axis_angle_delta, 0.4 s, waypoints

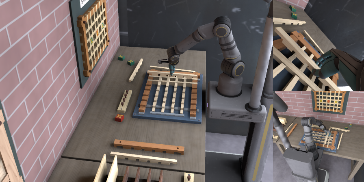R 404 -111 73, 0 -1 -100, -2 -100 1, 12, tips 12 26 104, 17 51 105, 3 51 105. Base. Camera 275 1659 1072, 17 -83 -54, -98 -18 -2

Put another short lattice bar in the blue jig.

position: -0.6 8.1 -1.2; rotation: -0.02 -0.01 1.00 1.0; gripper: 0.9; thumb: 0.0 0.3 0.0; index: 0.0 -0.2 -0.1; middle: 0.0 -0.1 0.0
